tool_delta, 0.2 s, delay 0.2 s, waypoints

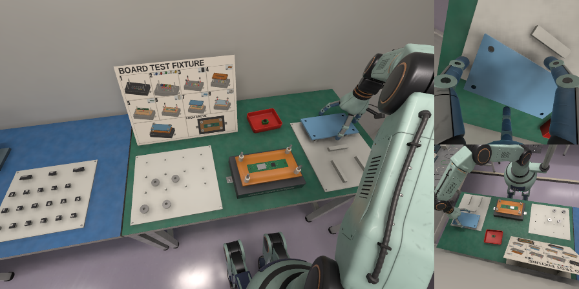R 505 597 512, -1 100 -1, -98 -1 -17, 139, tips 0 -78 147, 67 39 147, -67 39 147. Base. Head -10 56. Camera 643, 0 83 56, 100 0 0

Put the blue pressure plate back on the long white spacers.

R500500506501499500501t500500500i500500500m499500500 B499500500
